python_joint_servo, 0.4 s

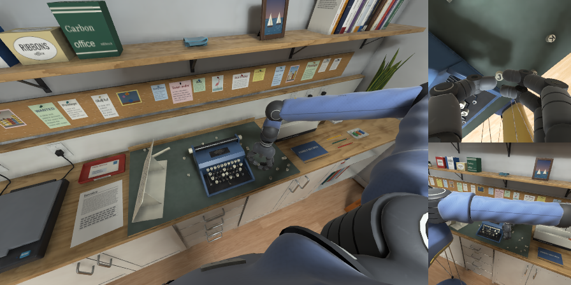R joints 93 72 -113 124 -72 -11 -81, 534 -452 85, 0 1 -100, -76 -65 0, 7, tips 0 -17 159, 15 14 160, -15 12 160. Torso joints 780. Base. Head -20 45. Camera 130 -38 798, 66 -24 -71, -34 -94 -1
arm.servo_j([1.620, 1.262, -1.978, 2.163, -1.259, -0.185, -1.408])
arm.gripper.move(0.007)
arm.move_thumb(0.000, -0.017, 0.159)
arm.move_index(0.015, 0.014, 0.160)
arm.move_middle(-0.015, 0.012, 0.160)
torso.move(0.780)
base.move(0.000, 0.000, 0.000)
head.move(-0.348, 0.785)

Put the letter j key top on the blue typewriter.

arm.servo_j([1.666, 1.089, -1.973, 2.254, -1.294, -0.165, -1.658])
arm.gripper.move(0.005)
arm.move_thumb(0.000, -0.015, 0.159)
arm.move_index(0.015, 0.012, 0.159)
head.move(-0.347, 0.784)
